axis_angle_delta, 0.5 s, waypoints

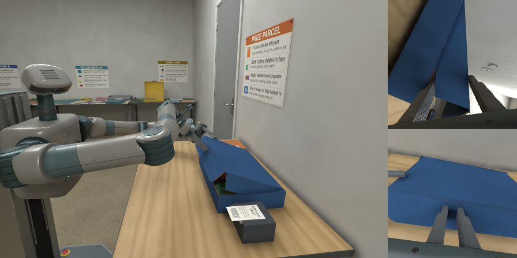R 705 53 947, 68 2 -73, 2 -100 -1, 21. L 768 201 914, 38 -90 -21, 47 0 88, 74. Base. Camera 530 -907 1302, 12 96 -26, 99 -12 1

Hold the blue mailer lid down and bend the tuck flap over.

right position: -0.1 -0.1 1.2; rotation: -0.50 0.76 -0.42 1.0; gripper: 2.1
left position: -0.2 -0.1 0.3; rotation: -0.12 0.99 -0.11 0.9; gripper: 7.1
base: 0.0 0.0 0.0
